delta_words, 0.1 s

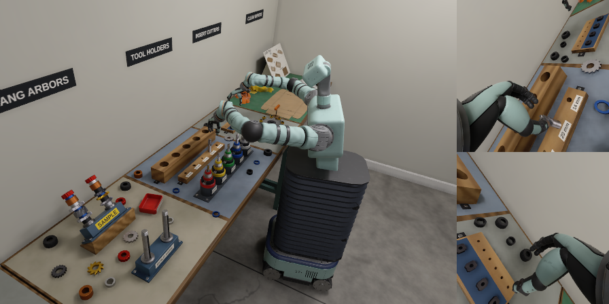R 92 857 1911, 1 100 0, -96 1 27, 62, tips 13 2 105, 20 77 105, 6 77 105. L -28 844 1493, 1 100 0, 67 -1 -74, 34, tips 13 -16 104, 20 -63 105, 6 -62 105. Base. Camera 1002, 3 55 84, 100 -6 0

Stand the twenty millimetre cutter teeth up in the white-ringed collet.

R left 25 down 16 away 18 cw 9 open 1t500499500i500501500m500500500 L left 21 down 32 near 3 tipaway 0 open 1t500500500i500500500m500500500 B500500500
